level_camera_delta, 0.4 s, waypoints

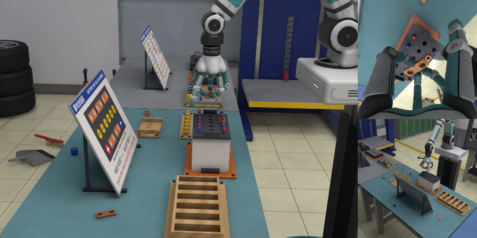R 113 462 1491, 0 100 1, 92 0 -38, 20, tips 0 -19 132, 94 -30 144, 10 14 132, -10 15 132, -90 -29 145. Base. Camera 684, 0 34 94, 100 -1 0

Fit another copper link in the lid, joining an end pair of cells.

R469523405499472500485t500503498i500500500m499497498r502496497l500500500 B500500500
